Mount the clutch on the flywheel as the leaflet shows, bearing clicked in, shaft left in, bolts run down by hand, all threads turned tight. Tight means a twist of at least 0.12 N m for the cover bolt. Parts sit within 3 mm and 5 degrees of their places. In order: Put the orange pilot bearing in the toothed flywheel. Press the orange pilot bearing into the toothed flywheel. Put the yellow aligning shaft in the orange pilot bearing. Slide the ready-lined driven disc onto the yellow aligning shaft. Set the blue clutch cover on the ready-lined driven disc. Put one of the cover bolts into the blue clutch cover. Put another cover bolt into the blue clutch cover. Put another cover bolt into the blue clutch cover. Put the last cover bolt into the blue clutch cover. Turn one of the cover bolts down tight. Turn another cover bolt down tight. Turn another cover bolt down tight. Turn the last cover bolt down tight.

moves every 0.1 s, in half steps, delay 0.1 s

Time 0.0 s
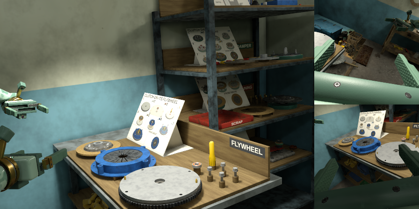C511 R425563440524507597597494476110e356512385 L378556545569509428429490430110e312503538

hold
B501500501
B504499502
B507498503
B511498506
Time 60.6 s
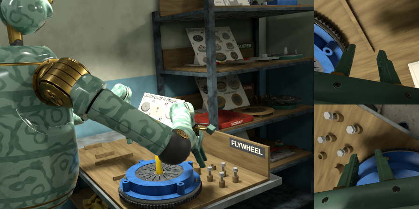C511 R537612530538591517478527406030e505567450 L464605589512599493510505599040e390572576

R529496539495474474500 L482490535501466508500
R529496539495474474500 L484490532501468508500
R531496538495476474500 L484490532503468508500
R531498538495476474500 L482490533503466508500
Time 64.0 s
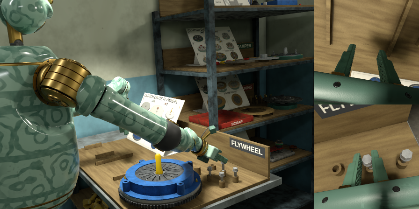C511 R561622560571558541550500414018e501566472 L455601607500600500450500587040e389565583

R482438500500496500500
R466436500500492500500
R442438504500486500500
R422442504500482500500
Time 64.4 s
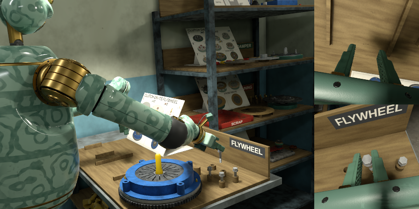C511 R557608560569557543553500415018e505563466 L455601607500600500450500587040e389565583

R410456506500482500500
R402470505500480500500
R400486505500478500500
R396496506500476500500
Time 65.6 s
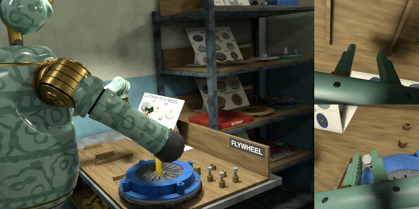C511 R488598563540557572588500452018e500571461 L455601607500600500450500587040e389565583

R436510502502486502500
R474518501
R494514499500498500500
hold
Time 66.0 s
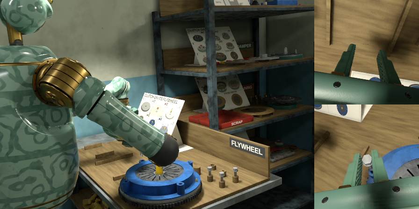C511 R477600564533557575591501460018e498574462 L455601607500600500450500587040e389565583

hold
hold
R502504498
R502510498
R502514498
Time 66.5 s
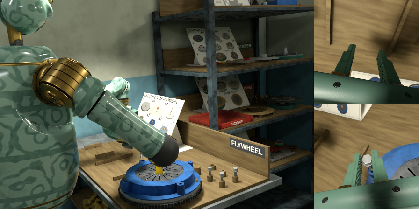C511 R477601563533557575592500460018e498574461 L455601607500600500450500587040e389565583

R500518498
R500524500
R500528500
R498532500
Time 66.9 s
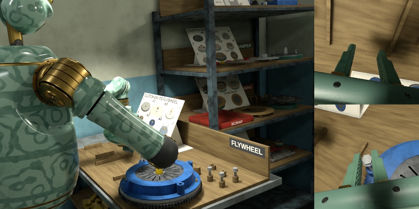C511 R477607563533557575592500460018e497575461 L455601607500600500450500587040e389565583

R498536498
R498530498
R498520500
R500510500
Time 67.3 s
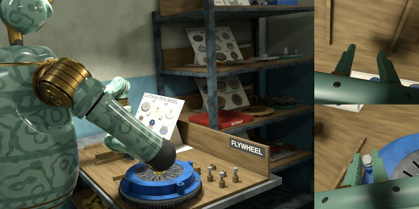C511 R477614563533557575592500460018e495577460 L455601607500600500450500587040e389565583

hold
hold
R502502498500500500510
hold
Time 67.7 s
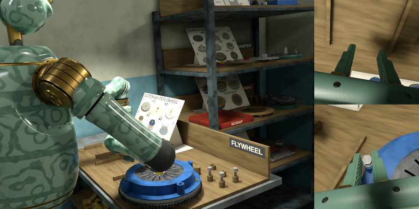C511 R477614564532557575592500460026e495577460 L455601607500600500450500587040e389565583

R500500500
hold
R498496500
R500480500
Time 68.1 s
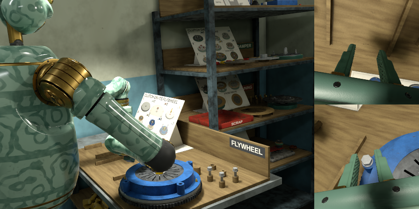C511 R477615564533557575592500460028e495577460 L455601607500600500450500587040e389565583

R508460497500502500500
R533442492500508500503
R559430488500512500500
R573428486500514500500
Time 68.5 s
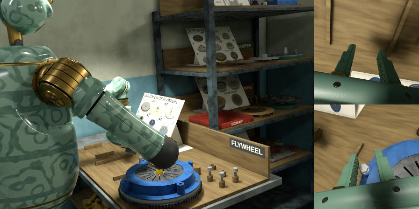C511 R484603562536557574590501456031e500573459 L455601607500600500450500587040e389565583

R581434485500514500500
R585452485500516500500
R594468482500520498500
R602484479500520500500
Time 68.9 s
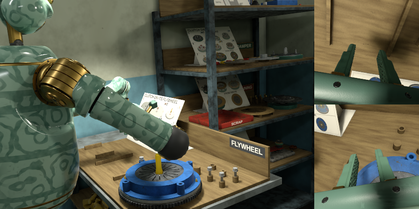C511 R503591558546557568583500444031e506565454 L455601607500600500450500587040e389565583

R604496478500520500500
R606498478500520500500
R604500478500520500500
R606500478500522498500
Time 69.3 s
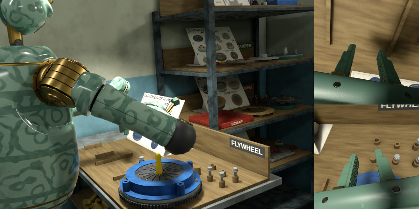C511 R527591554555557561574501432031e510560449 L455601607500600500450500587040e389565583

R604502478498522498500
R600510479500520500500
R592522480500518500500
R580544481500516500500
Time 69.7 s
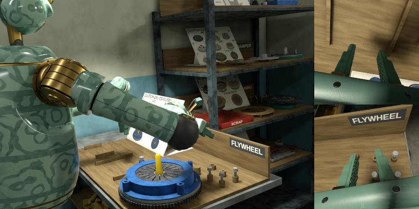C511 R550594549564558551562500422031e511558449 L455601607500600500450500587040e389565583

R567564485500514500500
R561580486500512498500
R555584487500512498500
R545574488500510500500
